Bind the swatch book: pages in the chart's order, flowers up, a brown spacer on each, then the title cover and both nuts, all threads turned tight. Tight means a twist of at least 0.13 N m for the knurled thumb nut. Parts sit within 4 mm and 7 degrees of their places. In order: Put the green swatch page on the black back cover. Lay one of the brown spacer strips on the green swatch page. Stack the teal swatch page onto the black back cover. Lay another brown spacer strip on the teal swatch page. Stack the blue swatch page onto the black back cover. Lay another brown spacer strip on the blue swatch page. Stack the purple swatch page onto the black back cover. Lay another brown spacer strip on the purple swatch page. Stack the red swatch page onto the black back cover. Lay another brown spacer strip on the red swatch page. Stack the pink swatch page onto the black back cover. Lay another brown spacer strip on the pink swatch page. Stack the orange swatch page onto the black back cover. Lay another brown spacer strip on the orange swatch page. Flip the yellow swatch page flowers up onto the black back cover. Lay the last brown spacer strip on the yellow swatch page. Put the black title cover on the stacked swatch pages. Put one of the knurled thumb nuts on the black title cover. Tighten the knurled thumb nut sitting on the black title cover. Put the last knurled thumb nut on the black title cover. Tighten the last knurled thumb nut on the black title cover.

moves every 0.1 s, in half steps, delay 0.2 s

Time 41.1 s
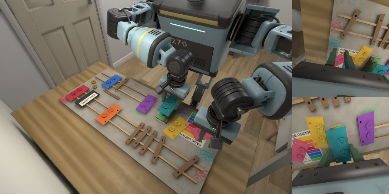C546 R524624359498600502420497559054e468558410 L547619312501600499421501561024e622555326

hold
R500500500
hold
hold
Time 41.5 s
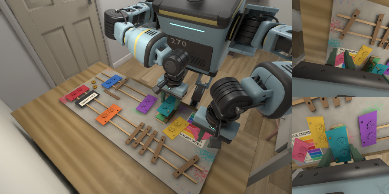C546 R524624359500600501419499559054e468558411 L547619312501600499421501562024e622555326

R500520500
R500540500
R498548501
R498542501
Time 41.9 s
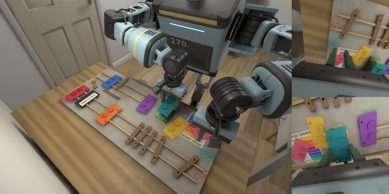C546 R524627359500600501419499559054e468561410 L547619312501600499421501562024e622555326

R500528500
R501512502500500500510
R500504500500500500508
hold
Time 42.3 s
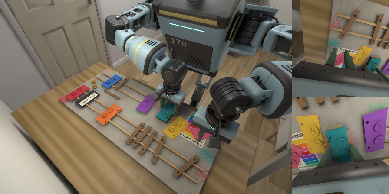C546 R524635359500600501420499559054e468564410 L547619312501600499421501562024e622555326

R500500500
hold
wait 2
R500484500 L496486501
R500462500 L488476501500498500507
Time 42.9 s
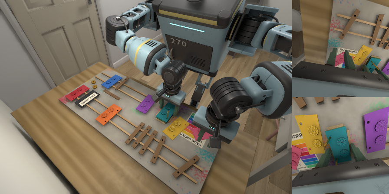C546 R524635359500600501420499559062e468564410 L547619312501600499421501562024e622555326

R500436500 L464476505500494500500
R495420504 L440486510500490500500
R481432514 L411496511500484500500
R460456530500500500507e460466530 L392506513502480499500e396496501
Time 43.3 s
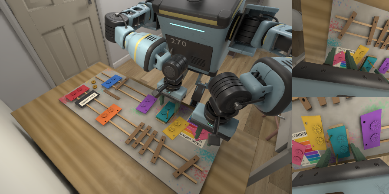C546 R524625359500600501420499559062e467558411 L541615313500600499419501559031e616553326

R433480550 L389526515502482499500e390508507
R412494566 L401544514500484500500e398522511
R403500575 L428548511498488501500e428524511
R400498577500500500500 L456534505498492501500
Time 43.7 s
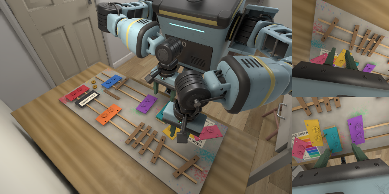C546 R513617368500600500420499559069e454553421 L519619316502600500412501548031e592555327

R400502580 L483520500
R399502578 L496508501
R399500578e438498614 L500500500
R398500581500500500500
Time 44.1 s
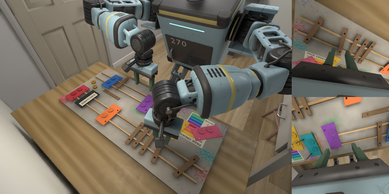C546 R494616382500600500420500559069e440553437 L511625317502600500410501543031e586557328

R398500581
R399502578
R405512573e481514614
R413524567e489516606
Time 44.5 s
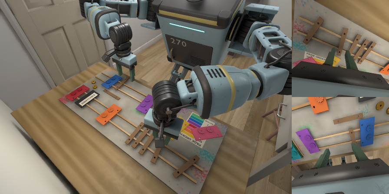C546 R471616399500600499420501559069e428554464 L511625317501600500410501543031e586557328

R437532549e497518570
R461534532
R481520512
R495508504
